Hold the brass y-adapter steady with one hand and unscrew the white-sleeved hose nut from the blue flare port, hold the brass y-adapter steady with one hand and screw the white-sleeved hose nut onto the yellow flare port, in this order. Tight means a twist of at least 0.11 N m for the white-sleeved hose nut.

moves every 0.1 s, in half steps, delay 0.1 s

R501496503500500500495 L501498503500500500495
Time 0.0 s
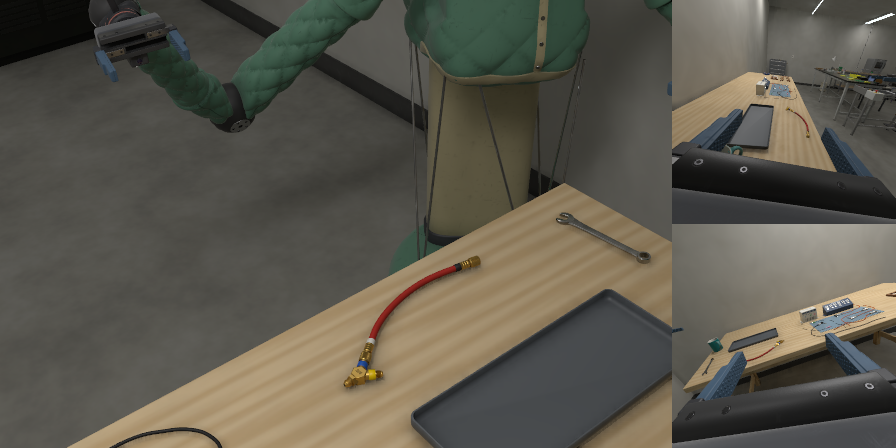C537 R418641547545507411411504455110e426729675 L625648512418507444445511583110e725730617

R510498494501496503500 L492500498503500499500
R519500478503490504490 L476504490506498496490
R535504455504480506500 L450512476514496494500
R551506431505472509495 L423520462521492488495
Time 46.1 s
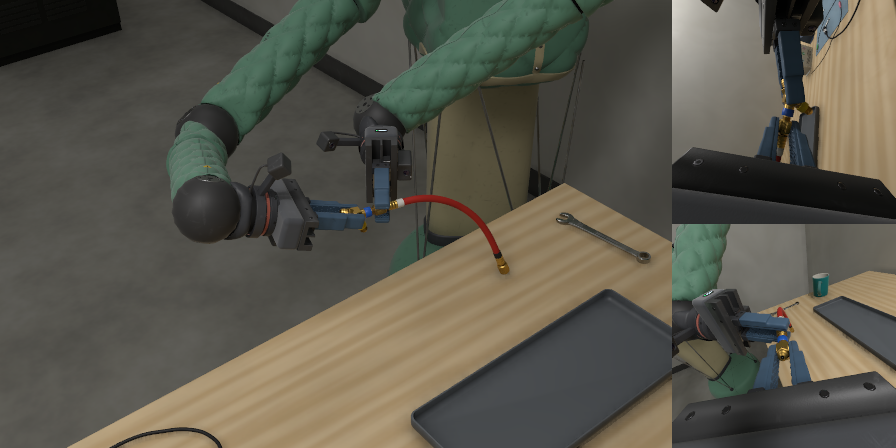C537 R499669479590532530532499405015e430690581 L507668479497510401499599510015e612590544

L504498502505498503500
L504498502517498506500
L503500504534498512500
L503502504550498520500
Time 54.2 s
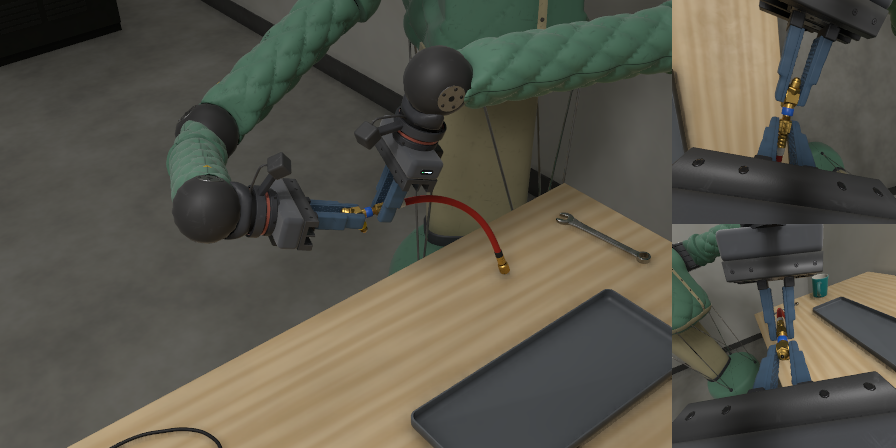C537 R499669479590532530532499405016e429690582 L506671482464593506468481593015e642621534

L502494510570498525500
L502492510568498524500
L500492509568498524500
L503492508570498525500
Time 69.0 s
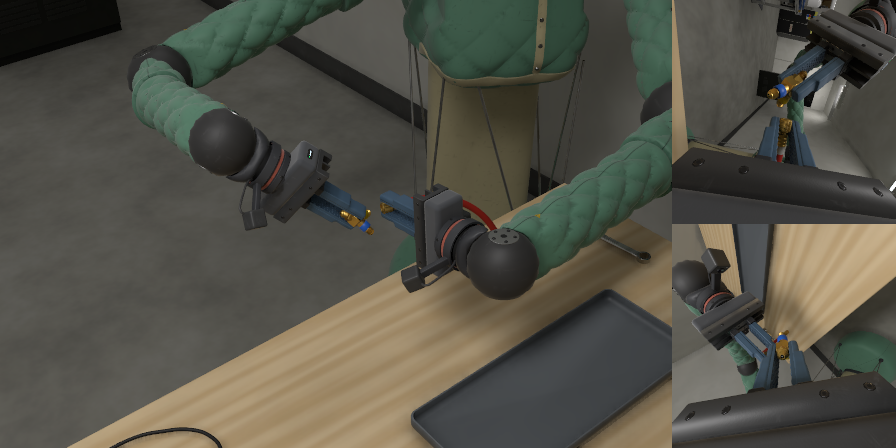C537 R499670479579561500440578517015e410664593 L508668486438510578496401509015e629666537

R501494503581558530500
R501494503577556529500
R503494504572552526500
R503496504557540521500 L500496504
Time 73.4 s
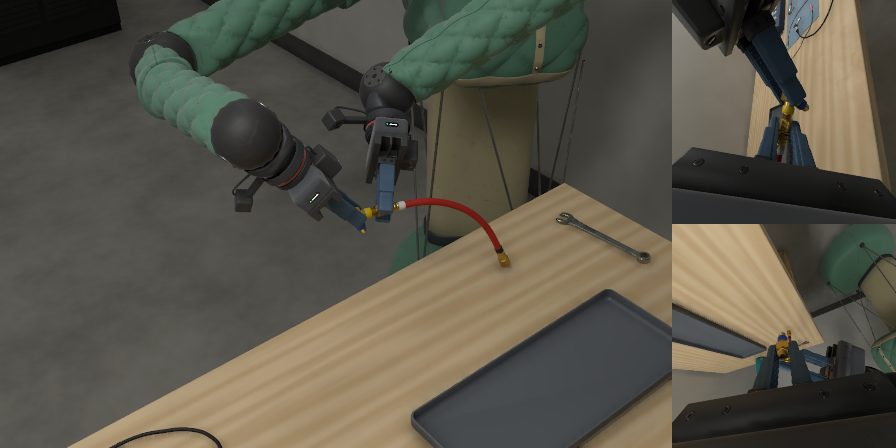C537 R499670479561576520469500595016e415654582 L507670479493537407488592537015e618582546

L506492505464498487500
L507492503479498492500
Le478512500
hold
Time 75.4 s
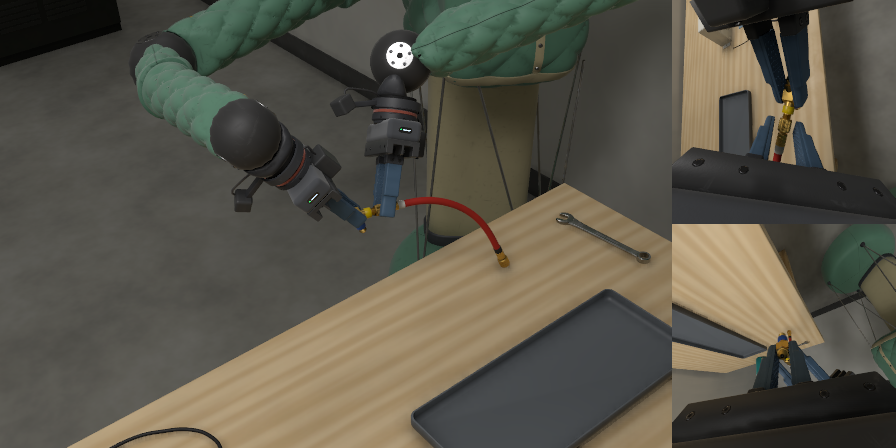C537 R498670479562576520469500595015e415654582 L507671481482583447472548583027e635591540

R501494503 L499500511586500533500
R501494503 L497498510587502531500
L497498512586502533500
L498498513588502534500
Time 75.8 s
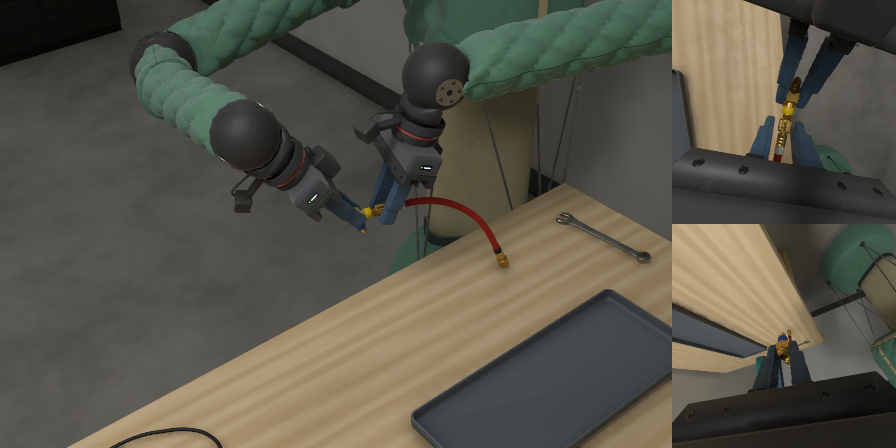C537 R498670479562576520469500595015e415654582 L506671482466594495468493595027e642613535

L501496512586502533500
L499494511587502531500
L498494513587500531500
L498494513589500532500
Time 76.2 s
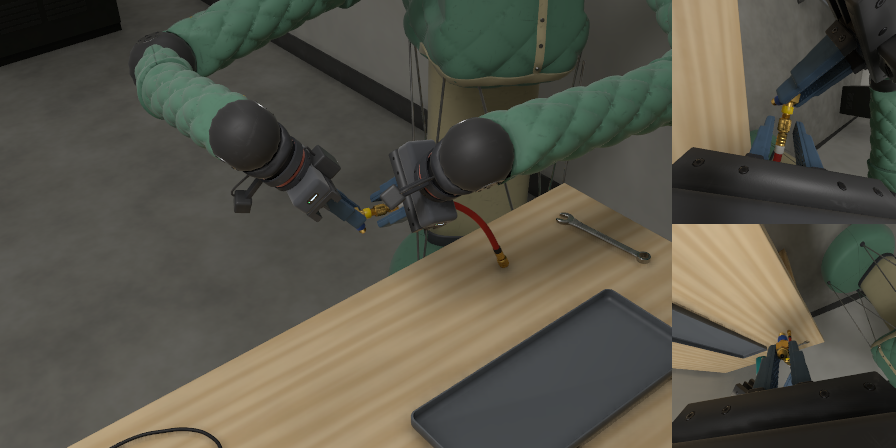C537 R498670479562576520469500595015e415654582 L506670483448570548477434571027e637638533

L500492509584502532500
L501494507572502526500
L501494507553502519500
L501494507528502511500
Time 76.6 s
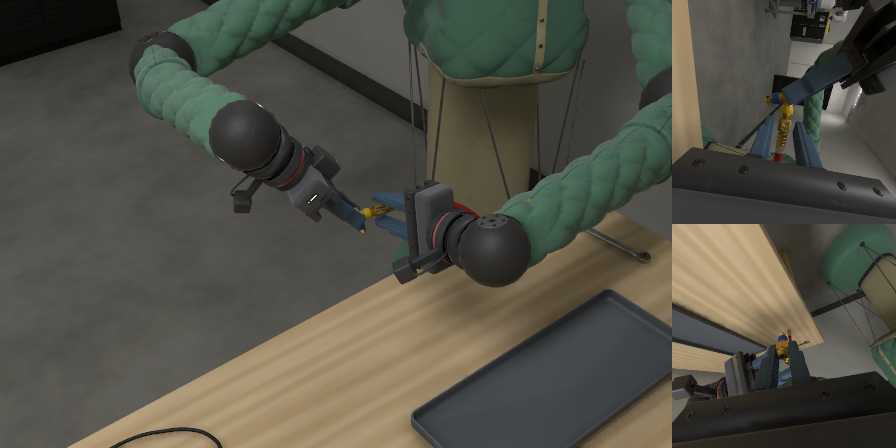C537 R498670479562576520469500595015e415654582 L506669484438522576493403523027e627659536

L501496507509500504473
R504494502 L502496505502500501500
hold
hold
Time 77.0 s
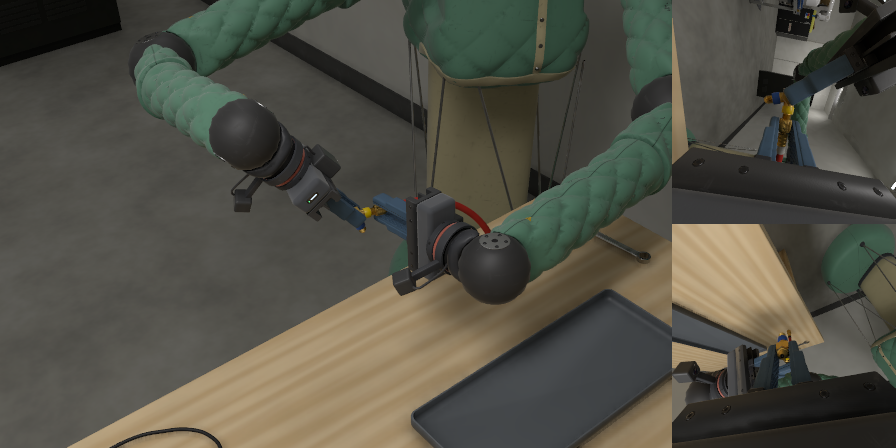C537 R498669479562576520469500595016e415654582 L506669484438510578498401510016e625664537

L500498504498500499500
L500498504488500497500
R503494504 L502498505476500490500
L502500505457500483500
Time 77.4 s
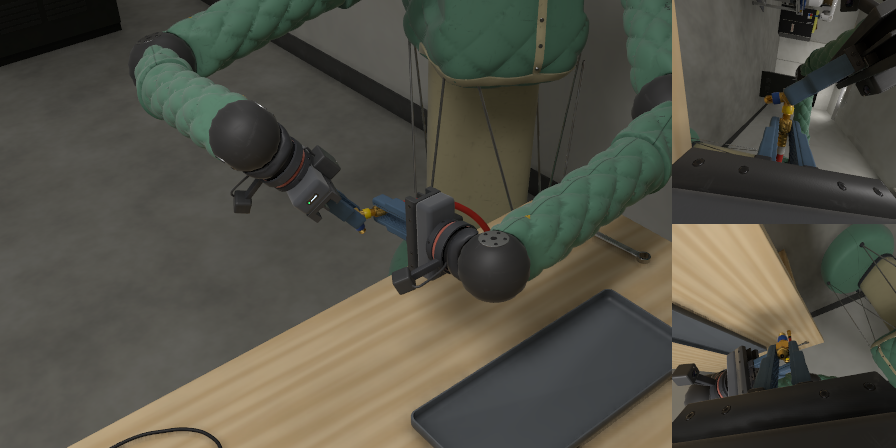C537 R498670479562576520469500595015e415654582 L505669484438514577496401515015e625663537

L503500504442500478500
L502502501432500476500
L503502499427500476500
L504502497427500476500e523412493
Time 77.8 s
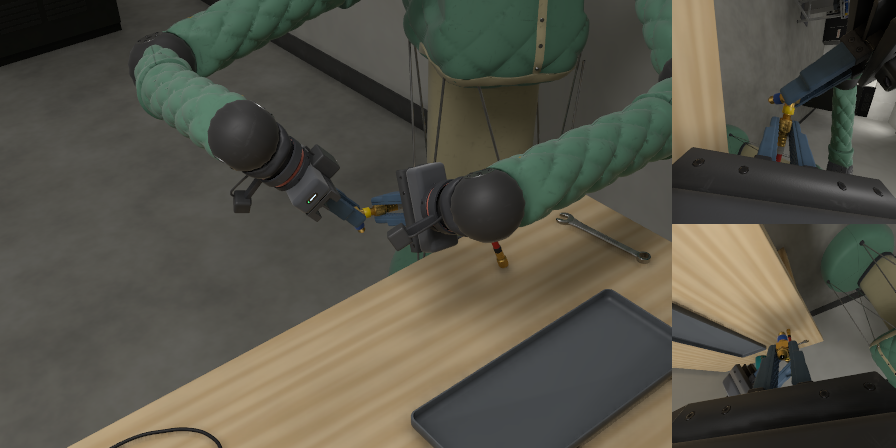C537 R498669479562575521469500595016e415654582 L505670484443553563482418554015e632650534

L504500497430500475500
L504498497430500475500
L504498497428500474500
L504496495430500475500
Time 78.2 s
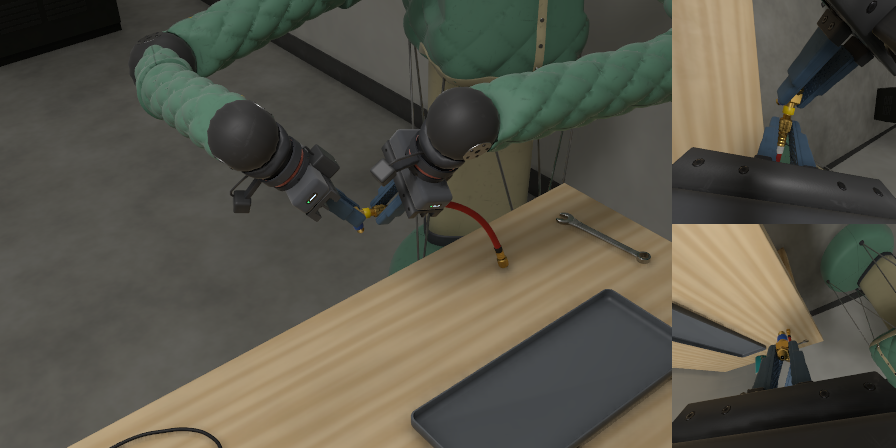C537 R498669479562575521468500595016e415654582 L506671483455586526472459587015e640630533

L504494495432500476500
L504494495428500474500
L504494495428500474500
L504492497430502475500
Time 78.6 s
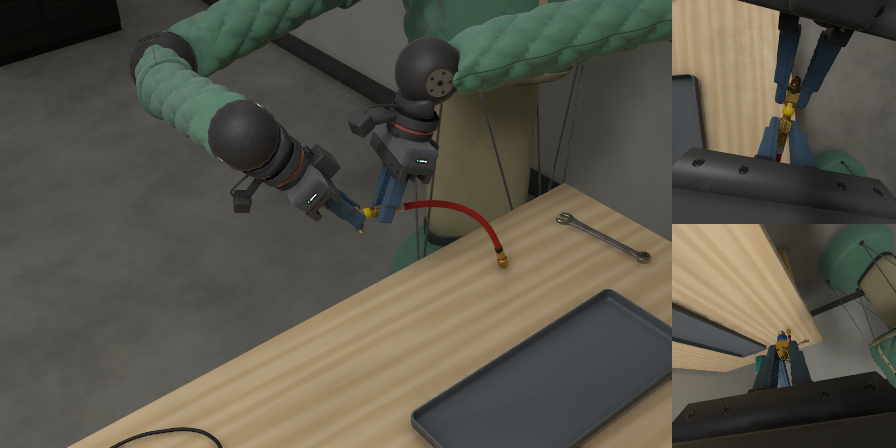C537 R498669479562575521469500595016e415654582 L506672481472593479468512594015e642608536

L505492498430502475500
L504492497430500475500
L504490497430500475500
R502498501 L504490497430500475500e410458525
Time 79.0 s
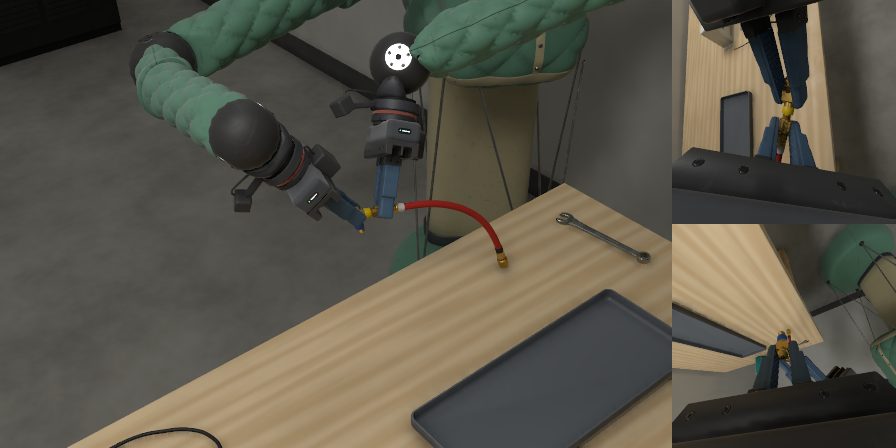C537 R498669479562576521469500595016e415654582 L507671480486574435475561575015e633588541

L505490498431500473500
L504490500429500472500
L503488499431498473500e409520509
L502490501443498479500e436544495
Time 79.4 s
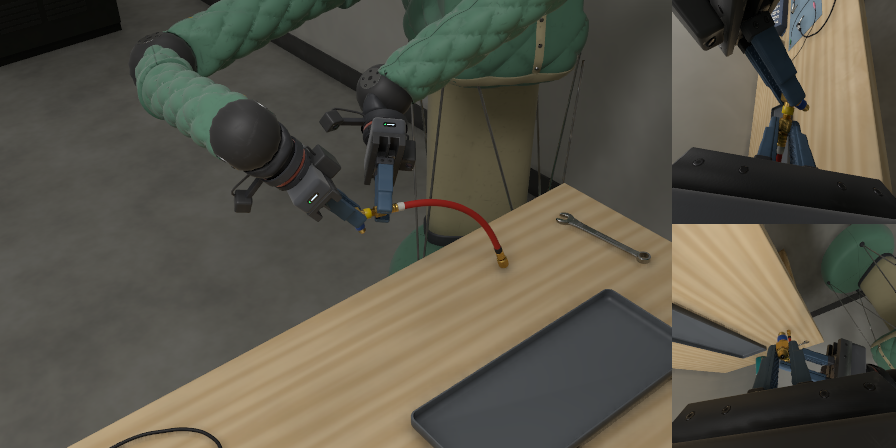C537 R498670479562576520469500595016e415654582 L507670479495534406489593535015e616579548

L504492502459498484500e455544492
L504494502479500492500
hold
hold
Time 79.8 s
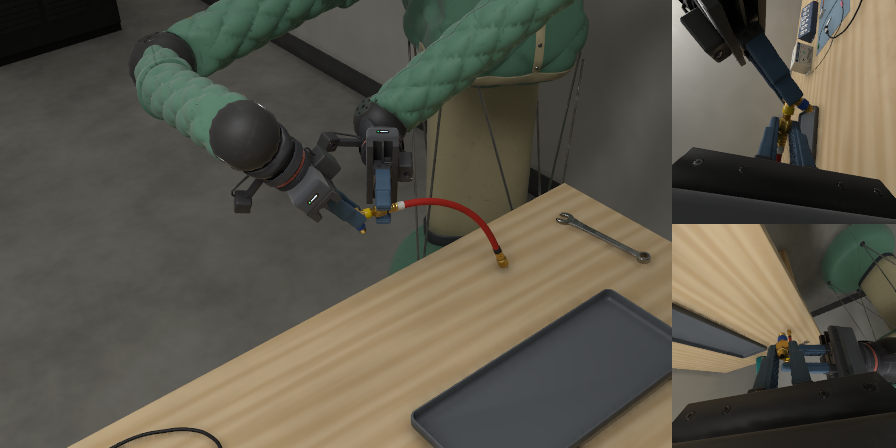C537 R498670479562576520469500595016e415654582 L507669479497510401497599510015e607583548

R503496504 L503496504499500502512
hold
L502498501
L501498503
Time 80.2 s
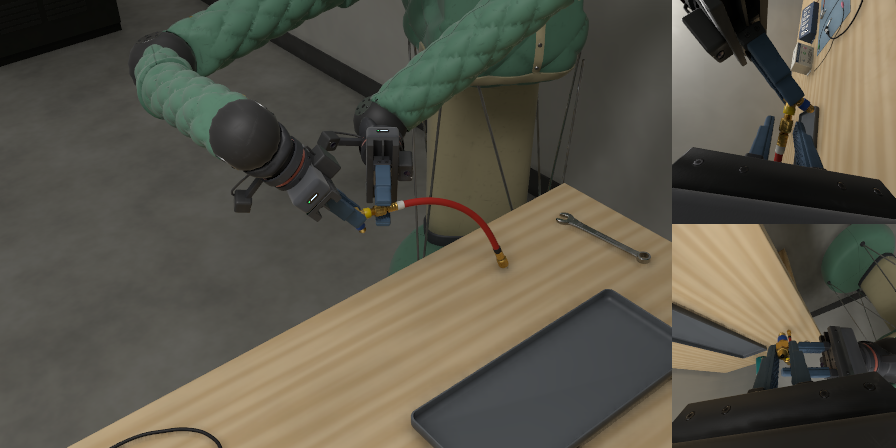C537 R498670479562576520469500595016e415654582 L507669479497510401497599510027e607583548

L501498503502500501500
R501494503 L503498504517500506500
L503500504536500513500
L503500504558500522500
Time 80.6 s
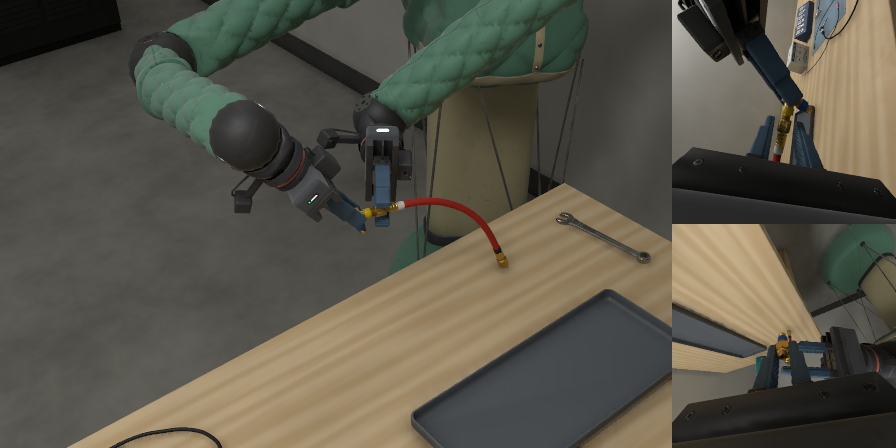C537 R498670479562576520469500595015e415654582 L507669479497515401495599515027e609583548

L502504505575500528500
L502504505583500531500e586542473
L499504506585502530500
L497500507587502531500
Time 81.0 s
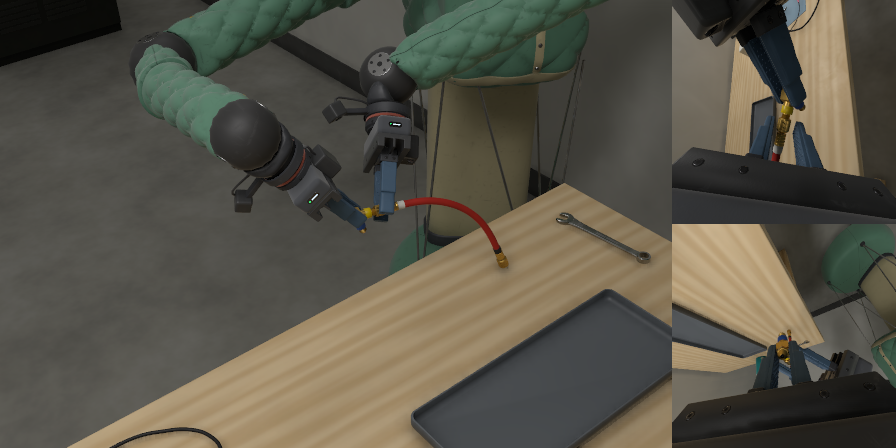C537 R498670479562576520469500595015e415654582 L507671480492558419480579559027e627587543

L497500510588502534500
L499500511586500533500
L499500511586500533500
L497498512586502533500
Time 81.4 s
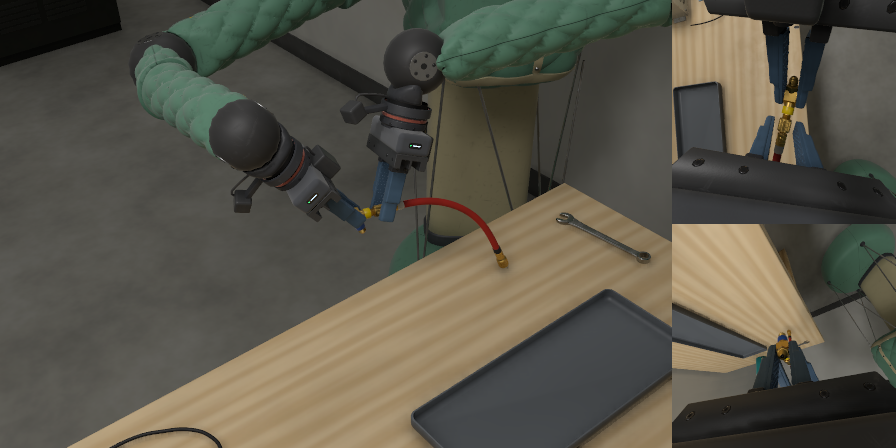C537 R498670479562576520469500595015e415654582 L506671481473593474469517593027e640602537

L499498511586502533500
L499496511589502532500
L499494511589502532500
L498494513586500533500
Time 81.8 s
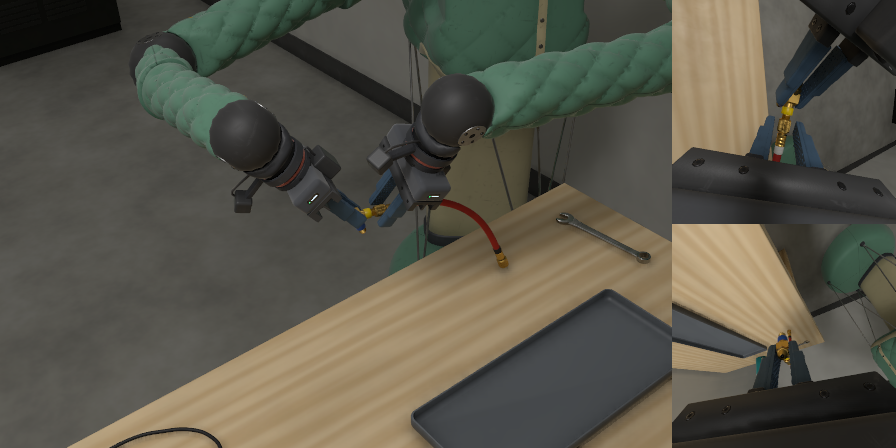C537 R498670479562576520469500595015e415654582 L506671483456587524471461587027e641627533

L498494513586500533500
L499492511587502531500
L500492509583502531500
L501494507570500525500
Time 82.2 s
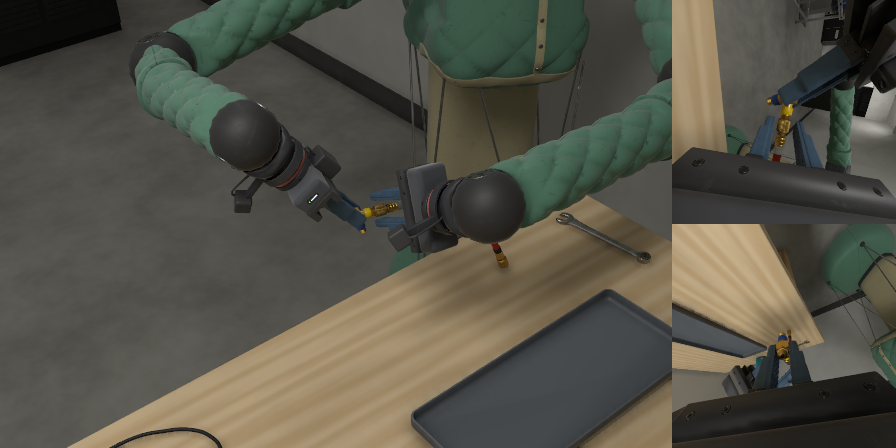C537 R498670479562576520469500595015e415654582 L505669484441540570487410541027e631650534

L503494508553500519500
L500492509530502512500
L502496505511502505473
hold
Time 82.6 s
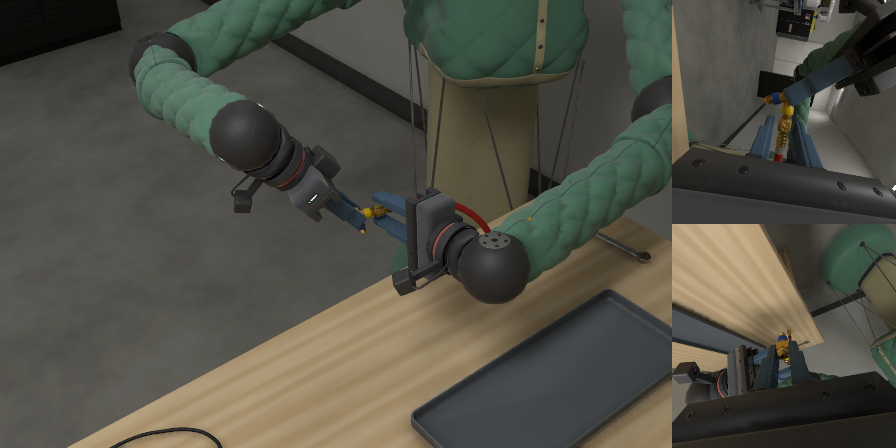C537 R498670479562576520469500595015e415654582 L505669484438510578498401510027e625664537

hold
hold
hold
hold
L502496505498500499500
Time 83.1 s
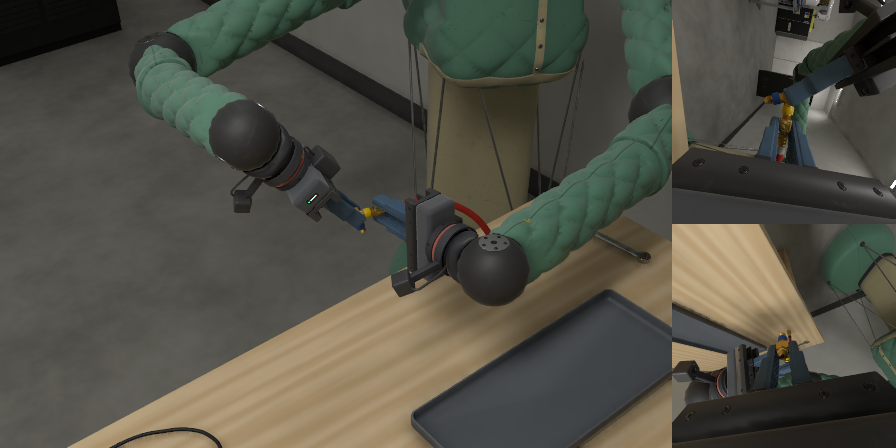C537 R498670479562576520469500595015e415654582 L505669484438509578498401510015e624664538

L502498505488500497500
L502498505476500490500
L501500503457500483500
L502500501440500477500
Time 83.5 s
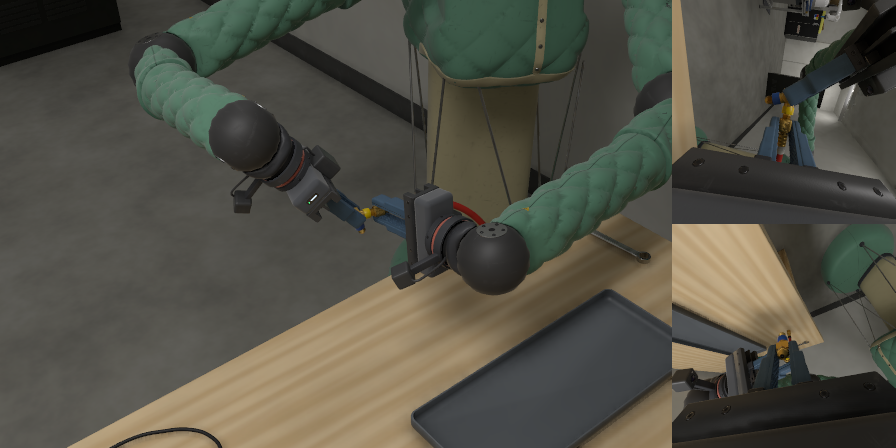C537 R498670479562576521469500595015e415654582 L505669484438517577495402518015e625662537

L502502501432500476500
L504500500429500477500
L504500500429500477500
L504500497430500475500e520412496
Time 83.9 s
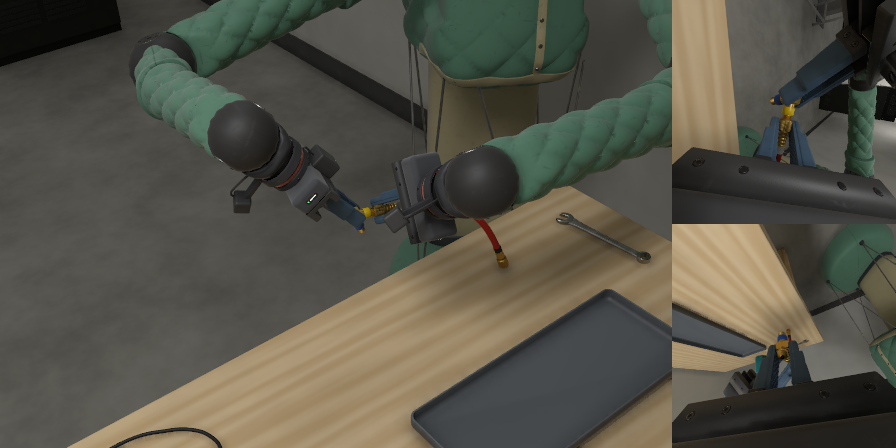C537 R498669479563575521469500595016e415654582 L505670484446563555479426564015e634646534

L504500497430500475500
L504498497430500475500
L504496497430500475500
L504494495432500476500
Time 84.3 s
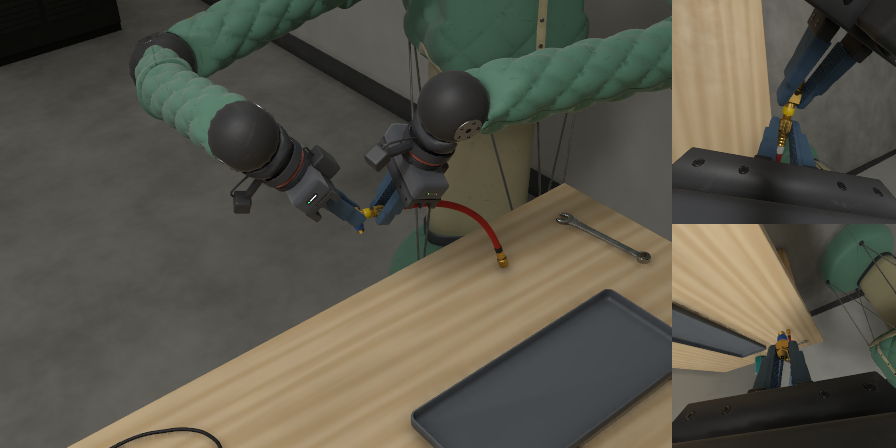C537 R498669479562575521468500595016e415654582 L506672483459590514470472591015e641625533

L504494495430500475500
L506494496430500475500
L506492496430500475500
L504492497430502475500
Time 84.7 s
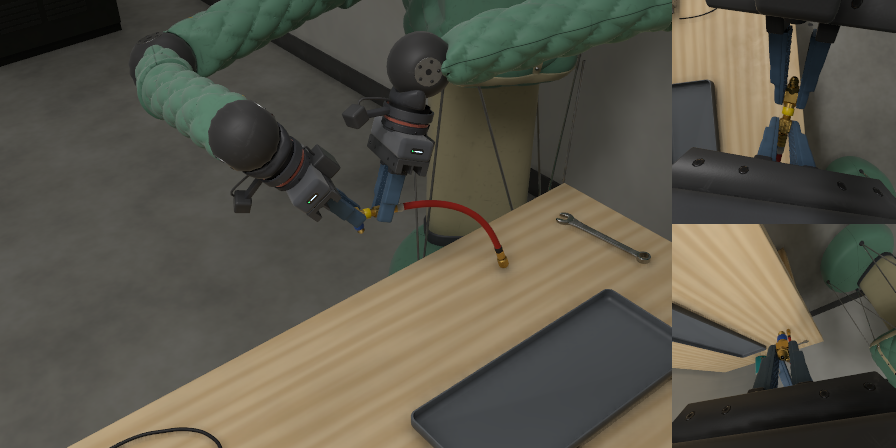C537 R498669479562575521469500595016e415654582 L506672481475591466469526592015e641604536

L504490497432502476500
L504490497430500475500
L505490498431500473500
L505490498429500472500
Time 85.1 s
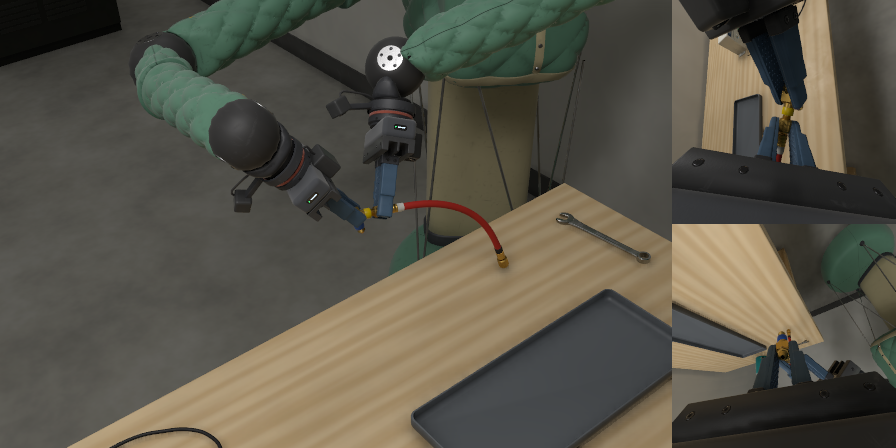C537 R498669479562576521469500595016e415654582 L507671480487571430476566571015e631587542

L504490500431500473500e398486522
L504490500432498476500
L502488501443498479500
L502490501459498484500e442532501
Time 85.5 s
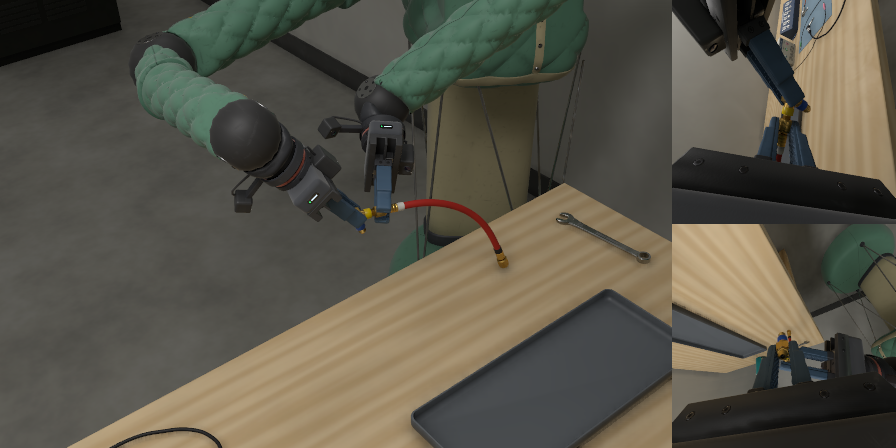C537 R498670479562576520469500595016e415654582 L507670479496529404490595529015e613581548

L504492502478500491500e475534492
hold
R504496502
hold
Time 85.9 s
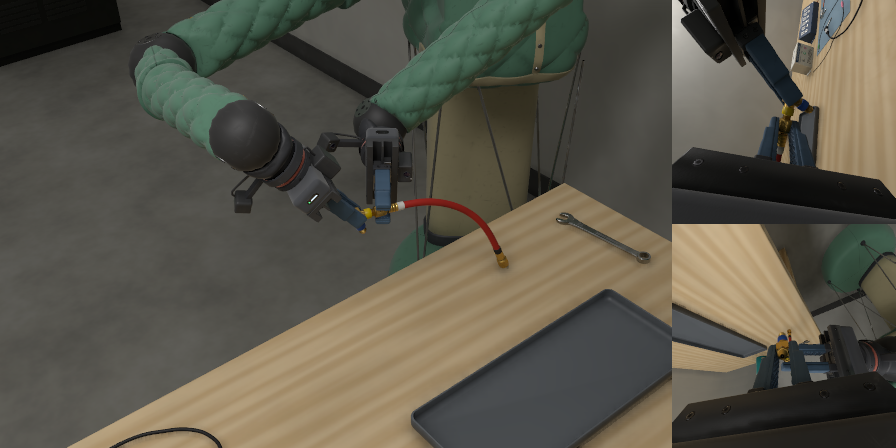C537 R499670479562576520469500595016e415654582 L507669479497510401497599510015e607583549

L500496504500500500512
hold
hold
hold
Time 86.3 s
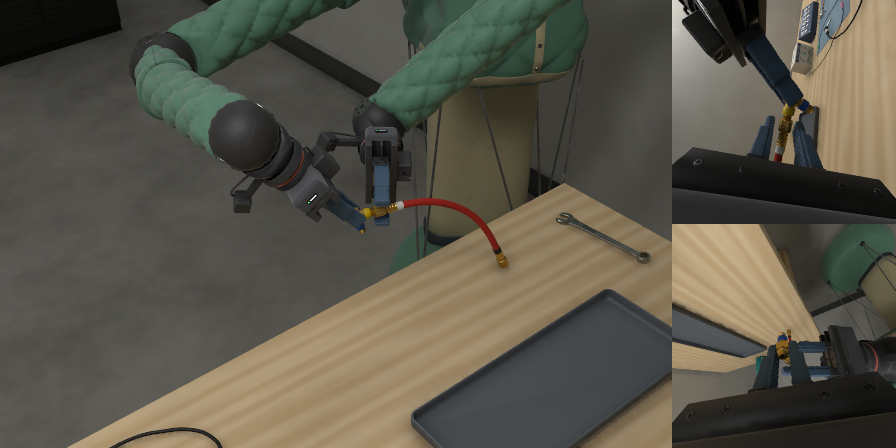C537 R498670479562576520469500595016e415654582 L507669479497510401497599510027e606583549

R503494504 L504498502504500502500
L504498502516500508500
L503500504533500514500
L503502504558500522500
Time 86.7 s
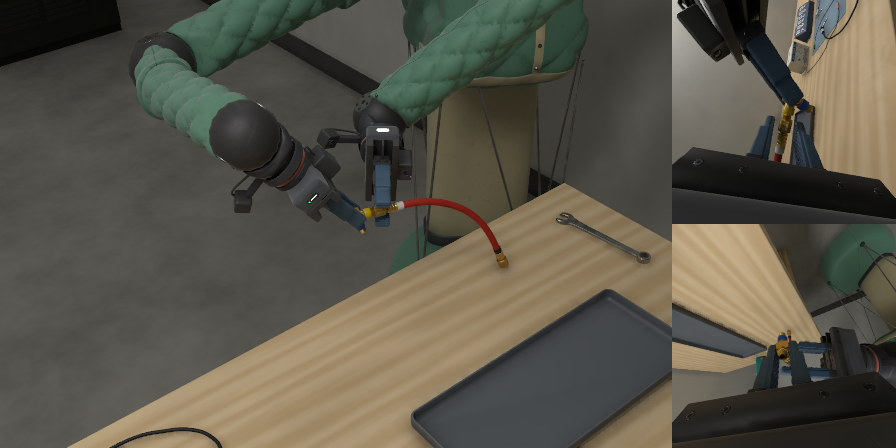C537 R498670479562576520469500595016e415654582 L507669479497517402494598517027e609583548

L502504505578500527500
L500502504585500530500e590542470
L498504508584502532500
L498502508584502532500
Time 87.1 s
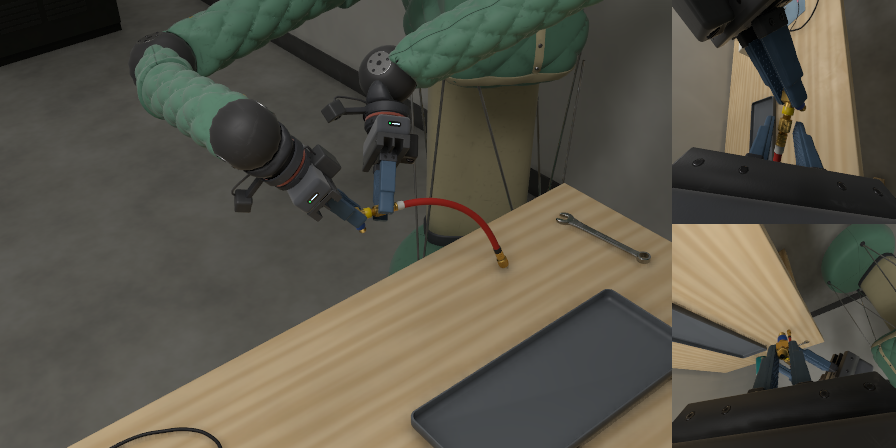C537 R498670479562576520469500595015e415654582 L507670480490565424478573565027e626586543

L498502508586502533500
L497500510588500534500
L499500511588500534500
L498498513587502531500
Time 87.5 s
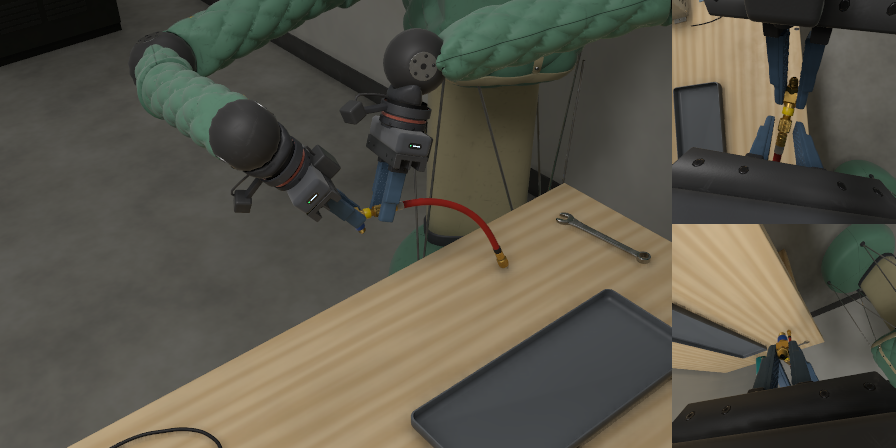C537 R498670479562576520469500595015e415654582 L506671481473593474468517593027e640602537

L499498511587502531500
L497496512586502533500
L499496511588500534500
L498494513586502533500
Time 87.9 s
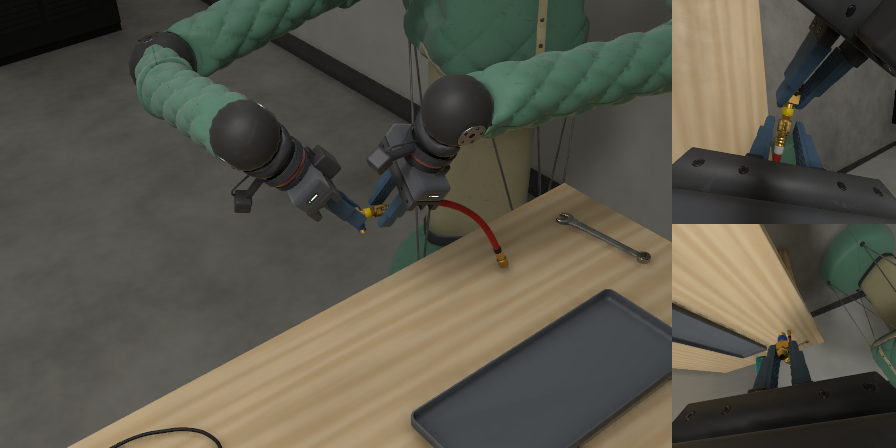C537 R498670479562576520469500595015e415654582 L506670483453583531472453584027e640627533

L498494513584502532500
L499492511589502532500
L500492509584502529500
L500494509572502526500
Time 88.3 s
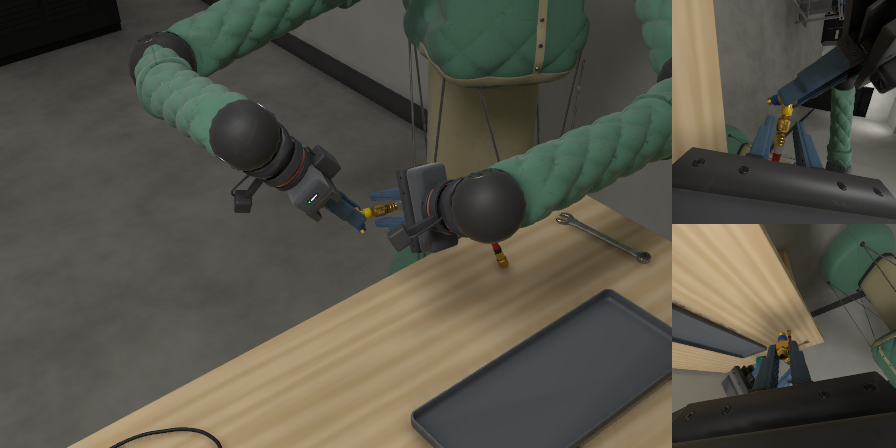C537 R498670479562576520469500595015e415654582 L505669484441540570487410541027e631650534

L501494507552500521500
R504494502 L501494507530500512500
L504496506509500504473
L502496505502502501500
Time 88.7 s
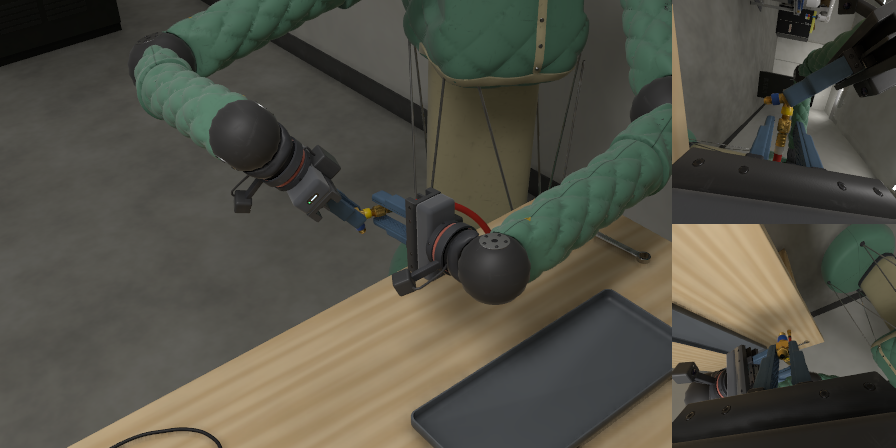C537 R498670479562576520469500595015e415654582 L505669484438509578498401510027e624664537

hold
L500498504
hold
hold
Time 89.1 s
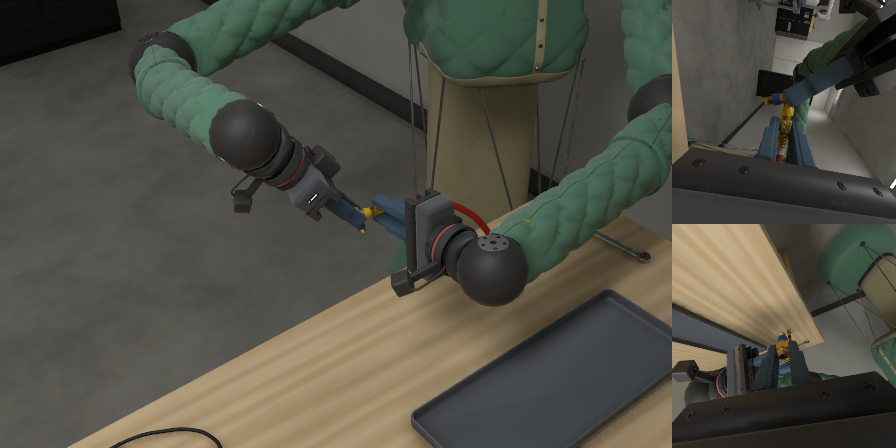C537 R498670479562576520469500595015e415654582 L505669484438509578498401510015e623664538

L502496505498500499500
L502496505489500495500
L500498504476500490500
L500500504456500485500
